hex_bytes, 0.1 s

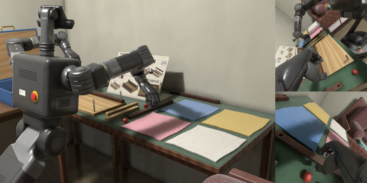R 67 556 1575, 0 100 0, 70 0 -71, 41, tips 15 19 124, 21 74 125, 4 75 125, -12 75 122, -27 77 109. L -436 396 1841, 0 100 1, -72 0 69, 39, tips 15 -20 125, 21 -74 125, 4 -74 125, -13 -75 122, -27 -76 110. Base. Camera 1349, -1 29 96, 100 3 0

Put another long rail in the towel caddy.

8027FF810800800800923800800800800800800800800800800800800800800800800800800800800800975800800800800800800800800800800800800800800800800800800
